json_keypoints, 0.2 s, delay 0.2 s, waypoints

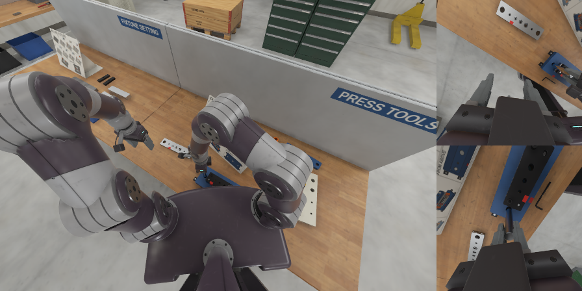R 289 49 152, 0 0 -100, -100 4 0, 19. L 359 296 314, 1 0 -100, -25 -97 -1, 66. Base. Camera 8 -4 866, 50 -5 -86, -9 -100 0
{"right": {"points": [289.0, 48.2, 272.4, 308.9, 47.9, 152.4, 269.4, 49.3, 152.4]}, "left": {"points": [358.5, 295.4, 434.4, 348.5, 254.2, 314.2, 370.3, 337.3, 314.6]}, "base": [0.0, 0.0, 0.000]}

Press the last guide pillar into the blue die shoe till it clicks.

{"right": {"points": [289.0, 48.2, 247.4, 299.4, 48.2, 127.4, 278.9, 49.0, 127.4]}, "left": {"points": [359.0, 294.2, 434.6, 348.5, 253.6, 314.2, 370.3, 336.7, 314.9]}, "base": [0.6, 0.4, 0.001]}
